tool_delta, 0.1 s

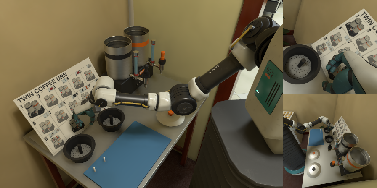R -249 715 655, 0 100 0, -100 0 0, 31, tips 15 24 124, 24 70 126, 6 70 125, -10 40 66, -21 39 60. Base. Camera 833, 0 64 77, 100 -1 0

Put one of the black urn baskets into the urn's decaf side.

R514504503500500500501t500499500i501500499m500501500l500500500 B500500500
